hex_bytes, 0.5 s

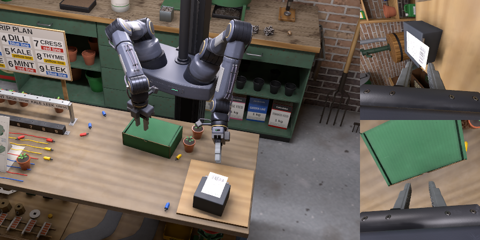R -122 1182 1345, 3 100 6, 81 1 -59, 35. L 197 1207 1179, -4 56 -83, 21 82 54, 30. Base. Camera 2160, 2 65 76, 100 -4 0

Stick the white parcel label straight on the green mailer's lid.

800800800800800800AF381988EA77800800800BA3800800800
